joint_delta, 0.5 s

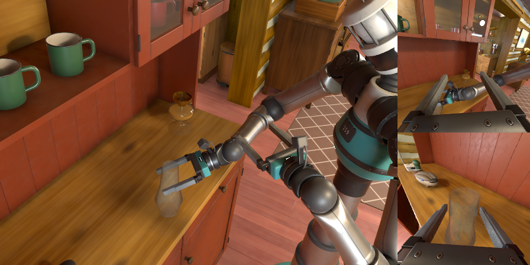R joints 36 26 -60 93 -15 -47 -113, 575 -44 132, 91 17 -37, 18 -98 -1, 79. L joints 15 37 6 130 -76 64 -21, 360 69 396, 31 -95 -7, -93 -32 18, 80. Torso joints 391. Camera 627 775 949, -14 -78 -61, -99 11 8

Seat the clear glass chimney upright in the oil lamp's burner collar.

R499500500501499499500480
